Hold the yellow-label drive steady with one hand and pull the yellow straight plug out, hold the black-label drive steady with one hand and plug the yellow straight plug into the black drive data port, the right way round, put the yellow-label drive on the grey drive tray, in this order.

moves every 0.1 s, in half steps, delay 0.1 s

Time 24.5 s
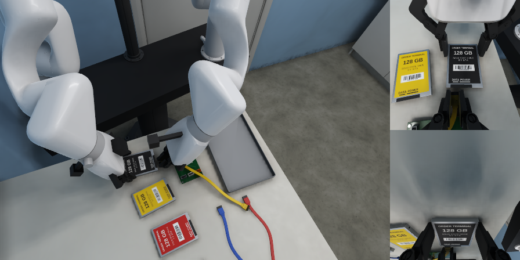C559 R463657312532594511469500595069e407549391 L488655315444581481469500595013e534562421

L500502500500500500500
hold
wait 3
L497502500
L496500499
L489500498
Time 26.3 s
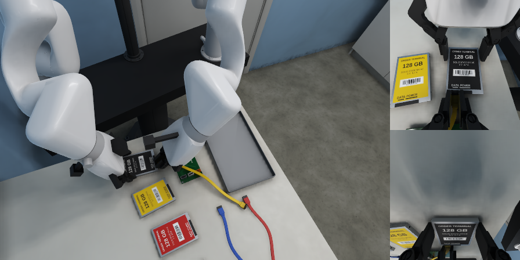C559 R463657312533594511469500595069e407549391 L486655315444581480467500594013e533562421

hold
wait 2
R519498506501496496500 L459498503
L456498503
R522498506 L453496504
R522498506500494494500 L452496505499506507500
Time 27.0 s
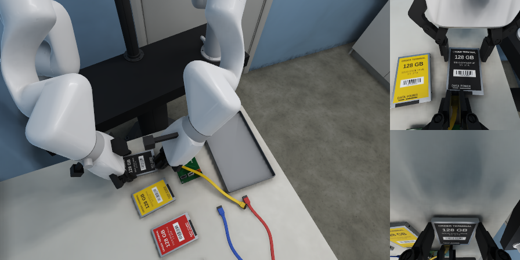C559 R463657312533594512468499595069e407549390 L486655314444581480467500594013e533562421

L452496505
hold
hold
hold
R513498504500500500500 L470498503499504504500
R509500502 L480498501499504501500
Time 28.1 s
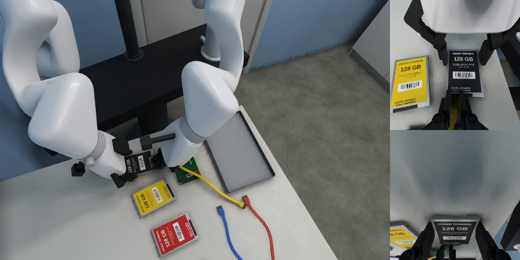C559 R464657313533594511468500595069e407549390 L484655314444581482469500595013e532563420

L506502500501500499500
hold
hold
R500500500500500500500
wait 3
R500500500500500500520 L506502500500500497517
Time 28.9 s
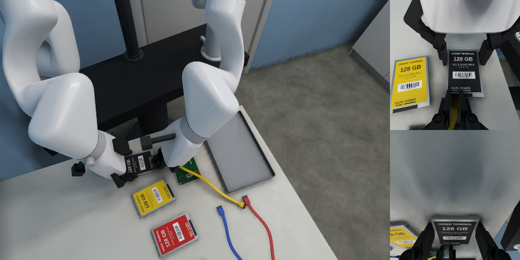C559 R464657313533594511468500595069e407549390 L484655314444581482469500595013e533563420

hold
hold
hold
L499500501500500500500
R499496499 L499494501
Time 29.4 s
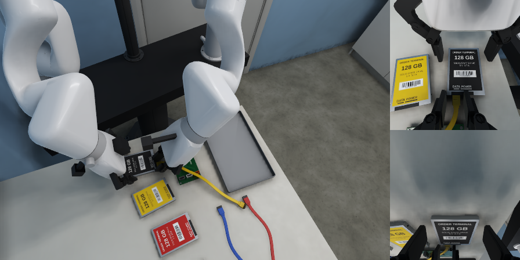C559 R464657313533594511468500595089e407549390 L485655314445581482469500595030e533563420

R497490497499502501500 L500482503
R494478497 L506464508
R494468497 L515448516500500497500
R498462493 L530448541504500490500
R505462488499496504500 L541450565506500484500
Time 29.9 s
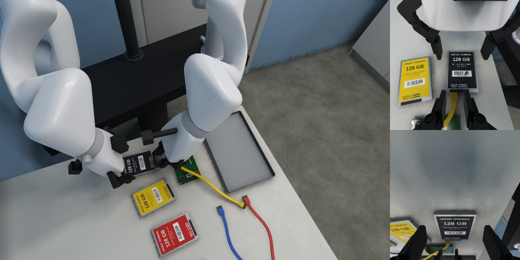C559 R463653312532594510469500595089e407549394 L486650316445582482469500595030e533560424

R517470478498494511500 L556458589509500478500
R530478465496490516500 L563466603510500474500
R540488456494488519500 L567470610510500471500
R549490450491486522500 L569472614511500470500
R553492451490486523500 L570472613511502470500
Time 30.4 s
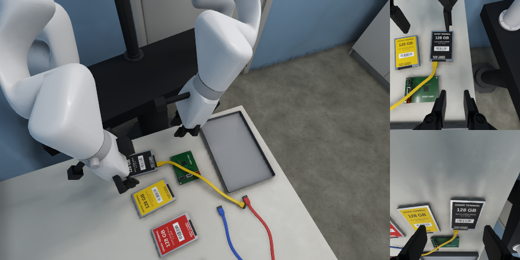C559 R468647306523597509464500593089e408548387 L500640337461591487468500595030e533550445

R553494448490486523500 L570472613511500470500
R547496451488488522500 L570472613511500470500
R543500456488488519500 L569470612511500470500
R532510467491492513500 L566474606513500471500
R523518481493494507500 L558474596510502474500
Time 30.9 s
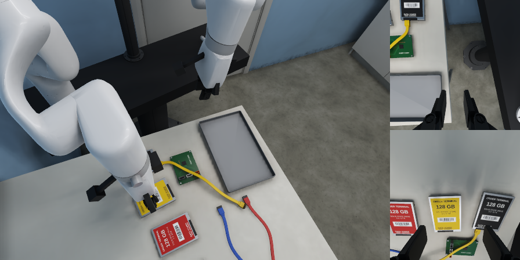C559 R480646294504600503453499588089e403549360 L517633365485599494468501595030e532547472

R508524491 L545482576509502478500
R504516498499498501500e496508480 L531486552508500485500
R501510501 L515494528
R499506499 L508496510503500497500
hold
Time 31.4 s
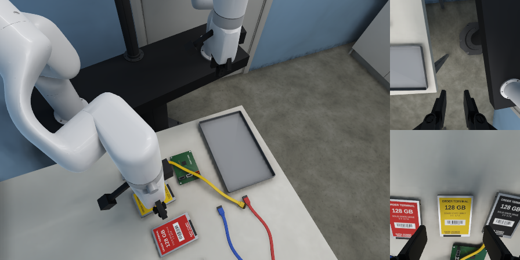C559 R483650291500600500451500587089e402552350 L527628381499600500468500595030e531550487

hold
L499500499
hold
hold
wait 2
R501508501500500500493 L499500499500500500540
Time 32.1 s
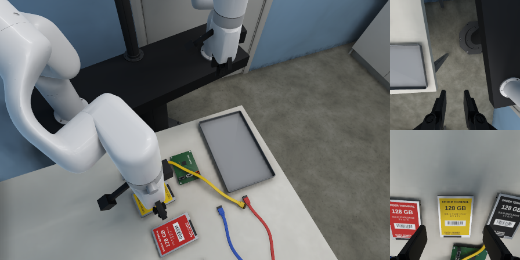C559 R483650291500600500451500587089e402552350 L527628382500600500469500595030e531550487

R501516501 L499500499500500500540
R500528503500502500500 L500500500500500500540
R500532500 L499500501500500500540
R501530501 L500500500500500500522
R500526500
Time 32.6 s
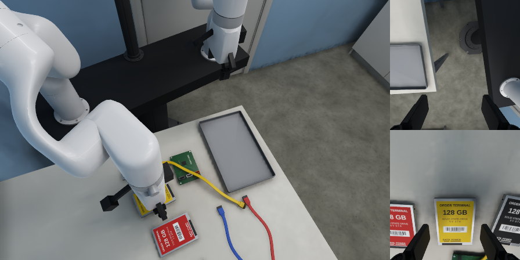C559 R483655291500600500452500588082e402553348 L527628382500600500469500595088e531549487

R500518500
R501512501
hold
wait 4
L501500501
hold
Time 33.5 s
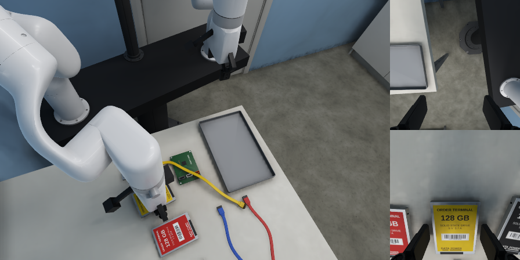C559 R483658291500600500452500588082e403554346 L527628381500600500469500595089e531549487

hold
hold
R500500500500500500460
R500500500500500500460
R500500500500500500460
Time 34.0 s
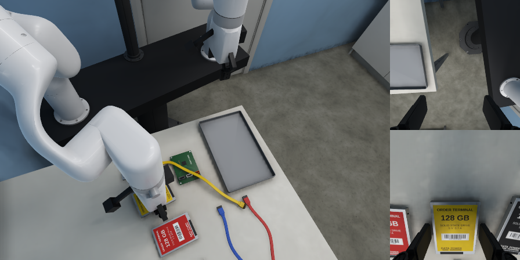C559 R483658291500600500452500588072e403554346 L527628382500600500469500595089e531550487

R500500500500500500490
R500498500500500500490
R500492500500500500490
R501480501
R510460507
R522444515500502500500
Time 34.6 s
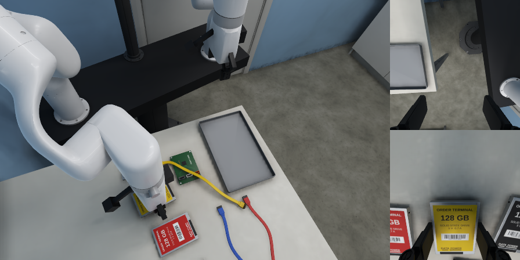C559 R483657291500600500452500588069e403553347 L527628382500600500469500595089e531550487

R545438528500506500500
R564444542501508501500
R586458557501508501500e523510481
R596472564501510501500e531518469
R604488567500510500500e542526463
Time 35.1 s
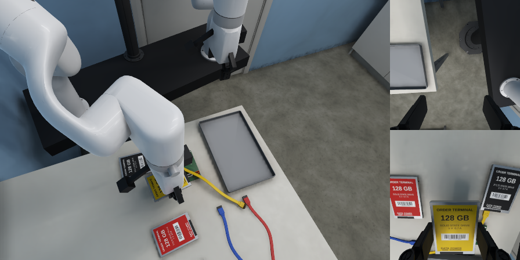C559 R493645298500600500455500589069e406553350 L527628382500600500469500595089e531549487

R607494570499510501500e555530466
R609500573500510500500e564534469
R608502569499512499500e570538477
R601510565499510499500e571540484
R591522561499510499500e572542490
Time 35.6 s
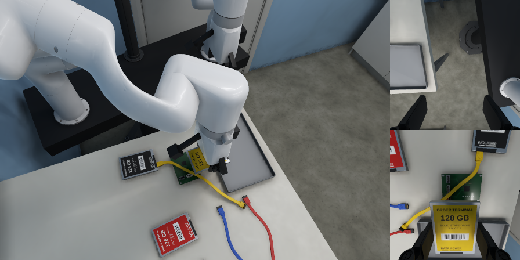C559 R521642316500600501465499594069e420560342 L527628382500600500469500595089e531550487

R574532549499508499500
R560540538499506499500
R539536525
R523526513499502499500
R510512507
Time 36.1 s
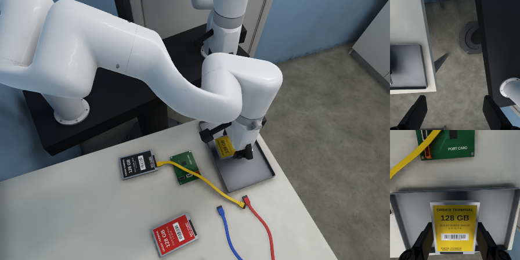C559 R538650328499600500470500596069e434570340 L527628382500600500469500595089e531549487

hold
hold
hold
hold
hold
R499506499
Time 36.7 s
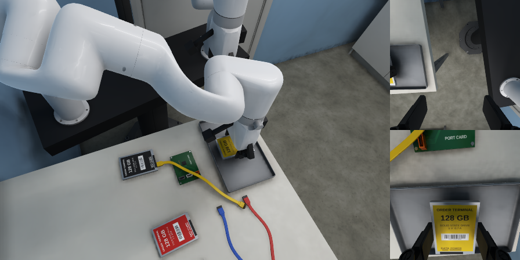C559 R540651328500600500471500596069e435570340 L527628382500600500469500595089e531550487

R499512499
R497522497
R499526499
R500524500
R500518500
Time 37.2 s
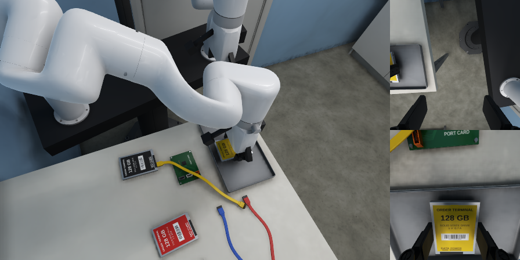C559 R539656328500600500471500596069e435571339 L527628382500600500469500595089e531550487

R500510500
R499506499
hold
hold
R500504500500500500515
hold
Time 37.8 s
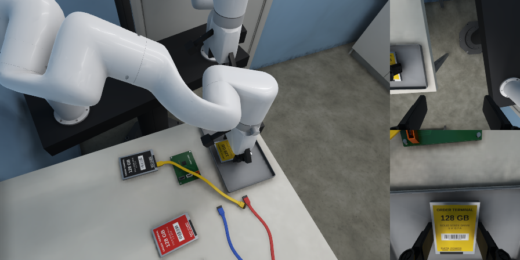C559 R539657328500600500471500596069e436571339 L527628382500600500469500595089e531550487

hold
R500498500500500500500
R500494500
R500488500
R497470500
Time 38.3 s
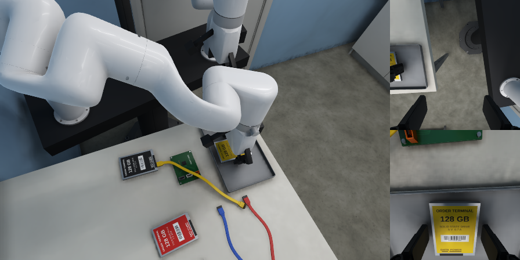C559 R539658328500600500471500596084e436572339 L527628382500600500469500595089e531550487

R493452502
R482430505e474472511
R465414514e458460519
R451408518e447450528
R443408521e442448537
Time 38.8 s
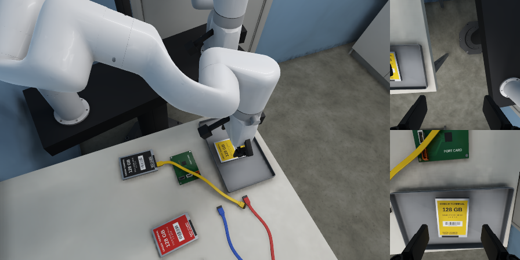C559 R536645329500600500471500596084e431566342 L527628382500600500469500595089e531550487

R448424518
R462446514
R476472508
R489488503
hold
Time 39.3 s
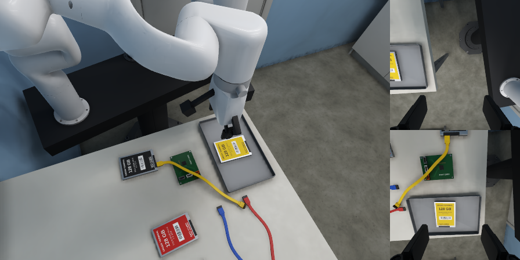C559 R525628333501600500471501596084e420556350 L527628382500600500469500595089e531550487

hold
hold
hold
hold
hold
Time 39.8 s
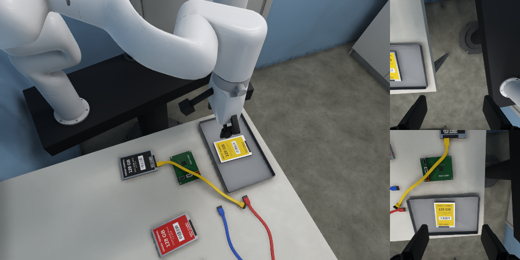C559 R525628333500600500471500596084e420556350 L527628382500600500469500595089e531550487

hold
hold
hold
hold
hold
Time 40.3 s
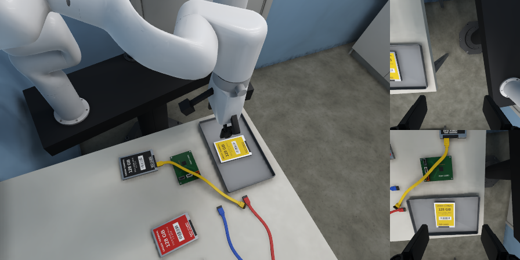C559 R525628333500600500471500596084e420556350 L527628382500600500469500595089e531549487

done
